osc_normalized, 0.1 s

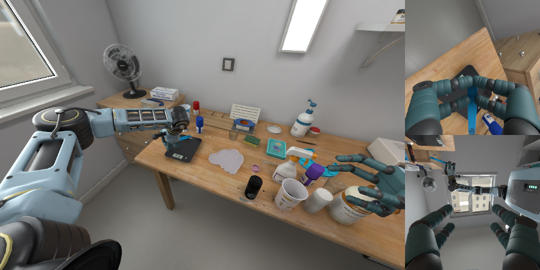R 423 -202 347, -17 98 0, -98 -17 0, 66, tips 19 -41 131, 19 41 131, -19 41 131, -19 -42 131. L 524 392 158, 12 50 -86, 51 71 48, 0, tips 19 5 107, 19 -6 106, -19 -12 109, -19 11 109. Base. Head 23 39. Camera 133 33 617, 71 30 -63, 39 -92 0

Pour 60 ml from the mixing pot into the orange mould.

[0.000, 0.000, 0.000, 0.000, 0.000, 0.000, -0.19, 0.000, 0.000, 0.000, 0.000, 0.000, 0.000, 0.000, 0.000, 0.000, 0.000, 0.000, 0.000, -0.014, 0.132, -0.053, -0.119, -0.004, 0.130, 1.00, 0.000, 0.000, 0.000, 0.000, 0.000, 0.000, 0.000, 0.000, 0.000, 0.000, 0.000, 0.000, 0.000, 0.000, 0.000, 0.000, 0.000]
